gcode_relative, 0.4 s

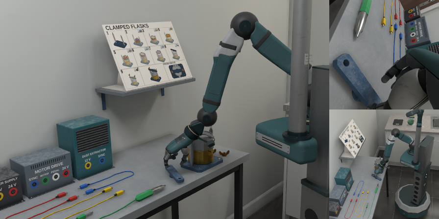R 326 437 53, 37 -2 -93, 8 100 1, 29, tips 15 16 124, 15 77 125, 6 44 75. Base. Camera -972 971 615, 91 -35 -23, -37 -93 -4

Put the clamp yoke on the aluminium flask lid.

G91 G1 X0.5 Y0.5 Z-2.4 A-0.2 B-0.2 C-0.1 S29.1
M100 (thumb) 0.0 1.4 0.0
